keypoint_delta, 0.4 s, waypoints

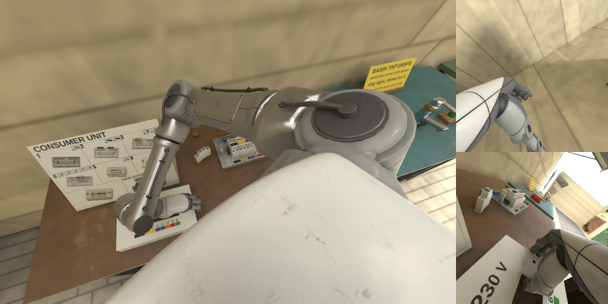R -160 723 191, 13 99 3, 94 -13 31, 40, tips 14 24 133, 25 80 135, 7 80 135, -11 81 131. L -615 89 -200, -19 -7 98, 98 -7 19, 104, tips 9 10 133, 25 -112 135, 6 -113 135, -11 -113 131. Base. Head -43 58. Camera 759, 0 85 53, 100 0 0

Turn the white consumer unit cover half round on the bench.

R501504500511498504483503495t496521495i498484496m500492498r500494499 L500500500500501500500500500 B500500500
